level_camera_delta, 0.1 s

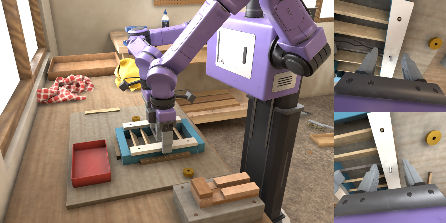R -55 448 887, 0 100 0, -27 0 96, 56. L -14 447 737, 0 100 0, 28 0 -96, 56. Base. Camera 1309, 0 42 91, 100 1 0

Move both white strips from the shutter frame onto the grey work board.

R500500500500500500500 L501500500500500500500
